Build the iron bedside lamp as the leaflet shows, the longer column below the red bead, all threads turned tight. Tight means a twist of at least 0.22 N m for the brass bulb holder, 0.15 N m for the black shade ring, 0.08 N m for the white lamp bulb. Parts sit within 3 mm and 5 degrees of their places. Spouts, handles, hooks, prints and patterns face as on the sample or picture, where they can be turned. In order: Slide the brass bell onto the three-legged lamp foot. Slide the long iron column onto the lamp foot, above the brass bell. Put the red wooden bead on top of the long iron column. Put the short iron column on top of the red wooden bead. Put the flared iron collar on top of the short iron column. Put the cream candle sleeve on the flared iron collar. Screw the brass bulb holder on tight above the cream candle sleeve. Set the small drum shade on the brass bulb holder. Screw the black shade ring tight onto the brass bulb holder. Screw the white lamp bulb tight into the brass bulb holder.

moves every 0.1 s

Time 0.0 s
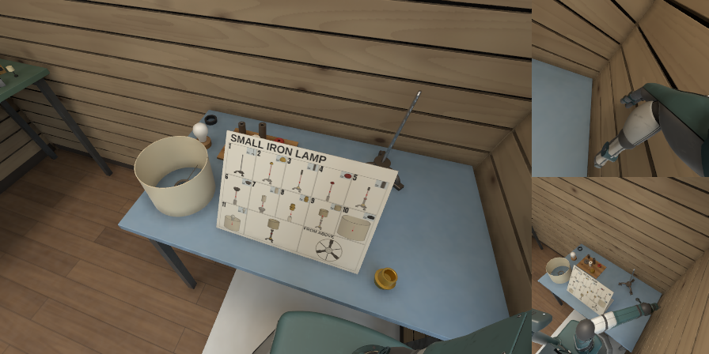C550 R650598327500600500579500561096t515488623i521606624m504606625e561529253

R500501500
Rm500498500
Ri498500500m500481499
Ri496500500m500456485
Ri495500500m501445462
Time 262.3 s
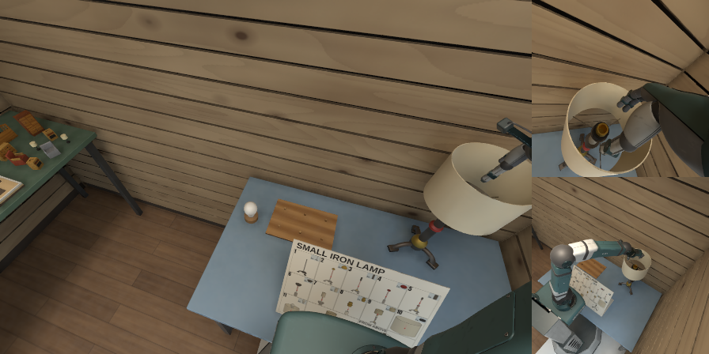C550 R639607349492598518583497555073t515503625i524590626m507591625e566530260

R460475506494482494500
R452494514490475492500
R451512519489471492500
R452525521488470491500
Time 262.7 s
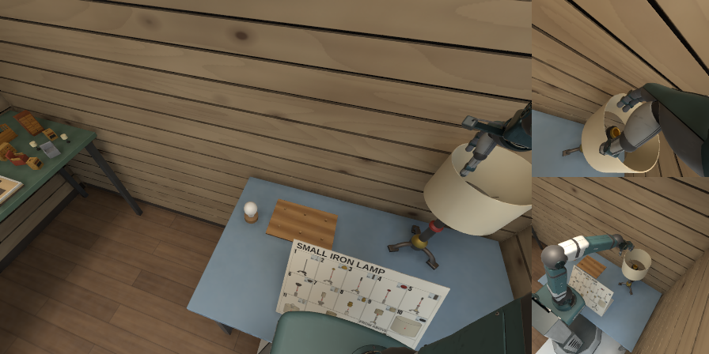C550 R620605353500600502557498582073t515503625i524590626m507591625e559529256

R454532521488469491500
R454535520489470491500
R453536518490470492500
R452537516490469491500
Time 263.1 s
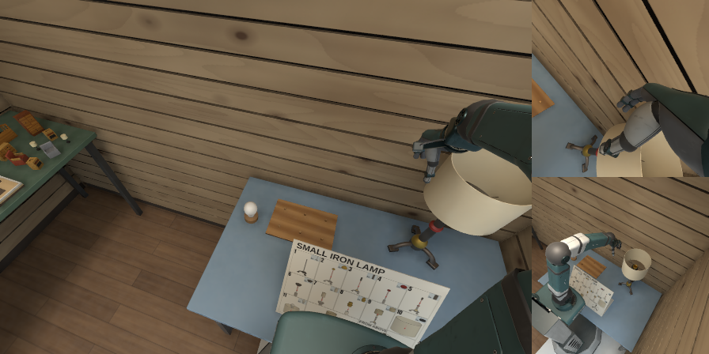C550 R602619360516598489516508598073t515503625i524590626m507591625e560530261

R452537513490469491500
R452537511491469491500
R451538508492468491500
R451538506493468491500
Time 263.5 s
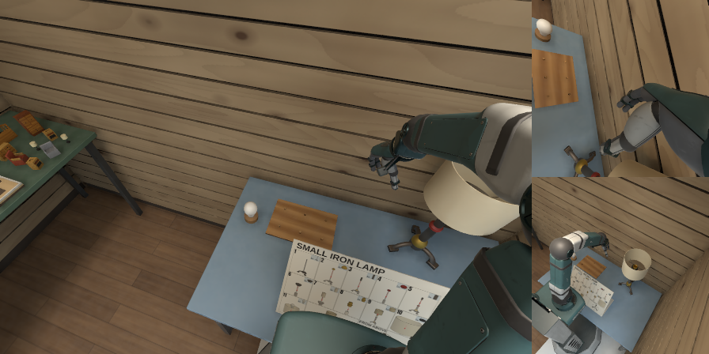C550 R583634364536593489472522593073t515503625i524590626m507591625e559532270

R451537504493468491500
R452537502493467491500
R452537499494467491500
R452537497494467491500
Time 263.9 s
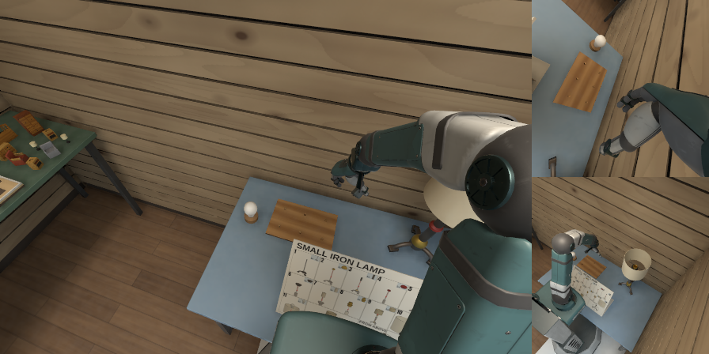C550 R564649364551586502436537567073t515503625i524590626m507591625e555535279

R452536497494466491500
R452536497493465491500
R451534499492464491500
R451530501491463491500
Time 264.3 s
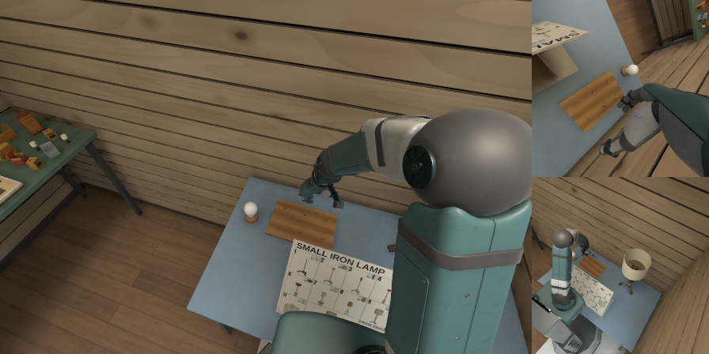C550 R545663364557579522418553521073t515503625i524590626m507591625e548540290

R450526505489462491500
R449523509487462491500
R450521513487461492500
R453520516488459493500
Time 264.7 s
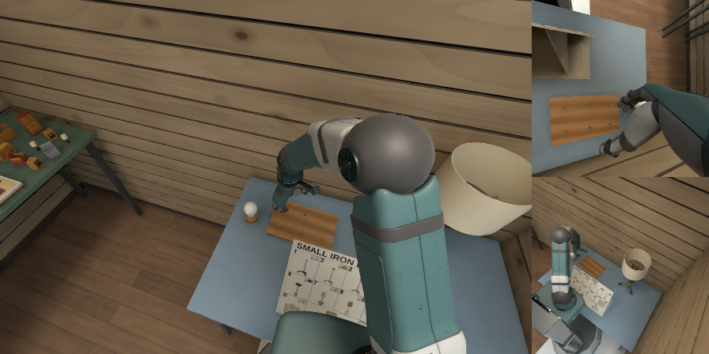C550 R526672368551578537427562471073t515503625i524590626m507591625e537550301

R456521517491457494500
R459523518494456496500
R461525519497455498500
R463527520498455499500
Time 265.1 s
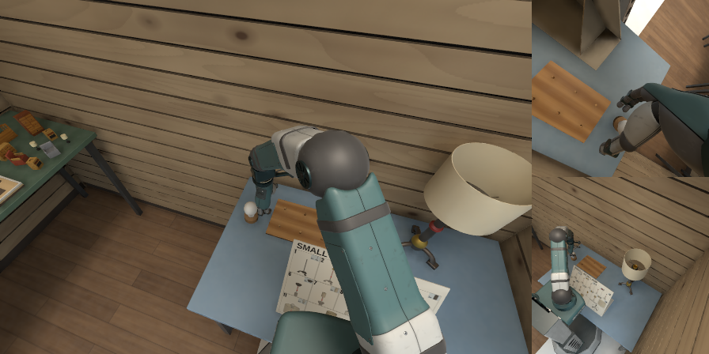C550 R505683378521580556472560425073t515503625i524590626m507591625e526564310

R463528521500455500500
R465528520501456501500
R470527516501463501500
R478526512501473501500
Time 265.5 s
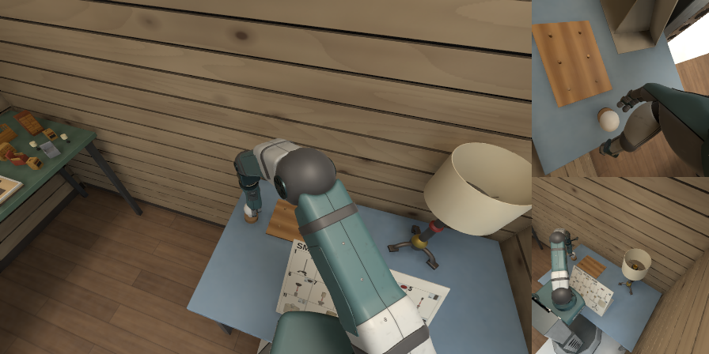C550 R489695386487580558518560422073t515503625i524590626m507591625e518578316

R488521507501485500500
R496515502
R500508500
R501502500500500500500
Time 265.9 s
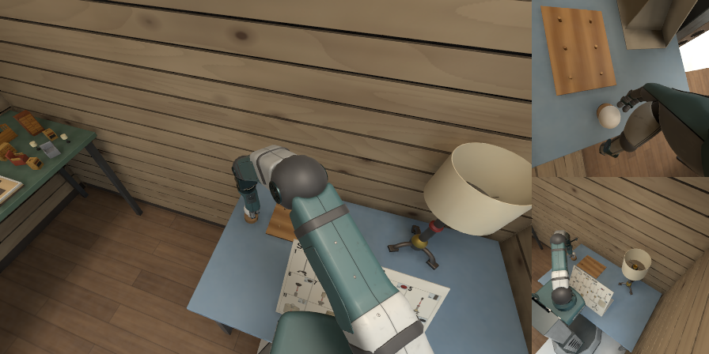C550 R487700387481580557525560424073t515503625i524590626m507591625e516584318

R501500500500500500500
hold
R500502500
R500505500
R500508500
